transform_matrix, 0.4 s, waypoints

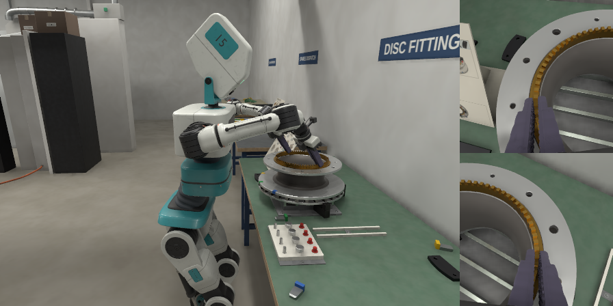R 537 168 236, 49 30 -82, 52 -85 0, 7. L 408 387 236, 49 29 -82, 50 -87 -1, 7. Base. Camera 283 -1162 665, -12 95 -28, 99 12 -1
right matrix: 0.697 0.524 0.490 0.537 0.431 -0.852 0.297 0.168 0.573 0.004 -0.820 0.236; gripper: 0.007
left matrix: 0.715 0.496 0.493 0.408 0.405 -0.868 0.287 0.387 0.571 -0.006 -0.821 0.236; gripper: 0.007
base: 0.000 0.000 0.000

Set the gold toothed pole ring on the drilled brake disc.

right matrix: 0.700 0.521 0.488 0.537 0.430 -0.854 0.294 0.168 0.570 0.004 -0.822 0.233; gripper: 0.000
left matrix: 0.712 0.497 0.496 0.407 0.405 -0.867 0.288 0.386 0.574 -0.004 -0.819 0.234; gripper: 0.000
